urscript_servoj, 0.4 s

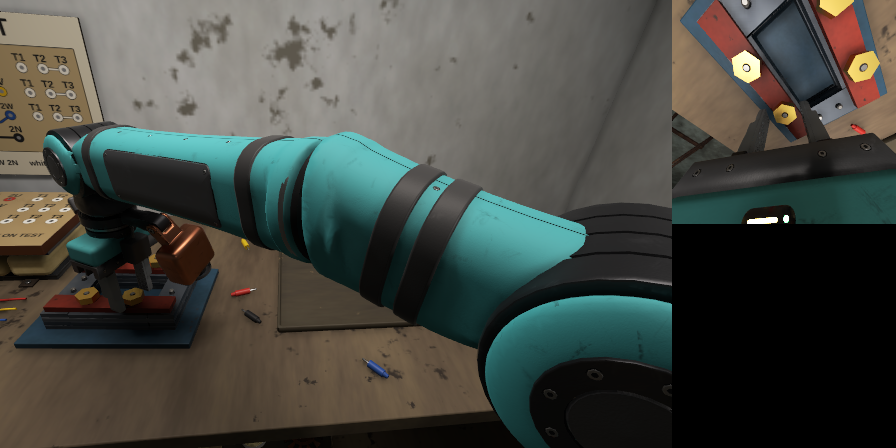R joints -63 25 73 0 81 165, 451 752 76, 1 0 -100, 98 -21 1, 44. Camera 53 405 465, 87 6 -48, 11 -99 7
servoj([-1.0932, 0.4369, 1.2809, -0.0050, 1.4136, 2.8774])
rq_move(153)

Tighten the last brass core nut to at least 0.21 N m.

servoj([-1.1056, 0.4167, 1.1821, -0.0037, 1.5310, 2.8900])
rq_move(0)
